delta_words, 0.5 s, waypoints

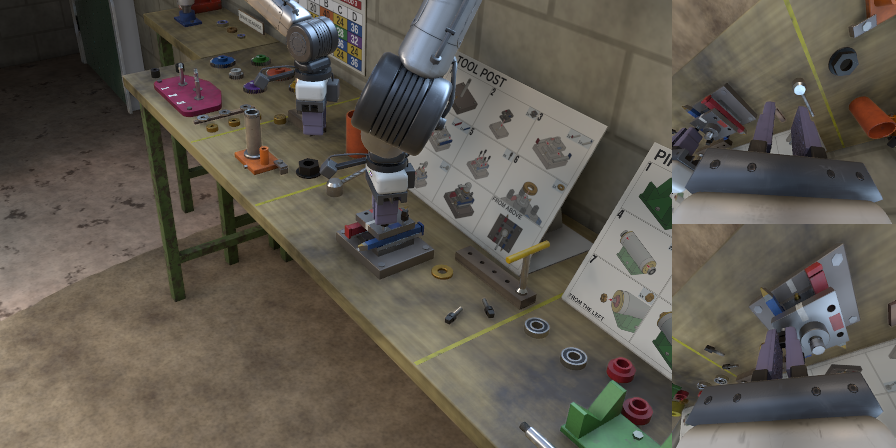R 82 714 1120, 0 100 0, -18 0 98, 9. L -47 639 1332, 0 100 -1, 14 1 99, 24. Base. Camera 818, 0 55 84, 100 1 0

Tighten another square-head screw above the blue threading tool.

R away 1 cw 58 close 3 L right 0 B500500500
